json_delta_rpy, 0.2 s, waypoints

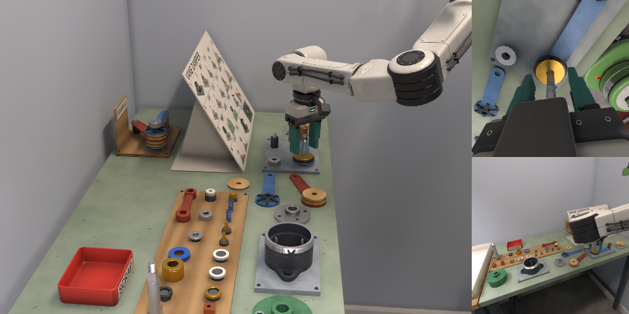R 697 157 921, 0 0 -100, -57 -82 0, 53. Base. Camera 326 1598 1603, 33 -84 -44, -93 -36 0

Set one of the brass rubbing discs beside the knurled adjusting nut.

{"arm": {"position": {"x": 0.1, "y": 0.1, "z": -16.4}, "rotation": {"roll": 0.2, "pitch": -0.2, "yaw": 0.0}}}
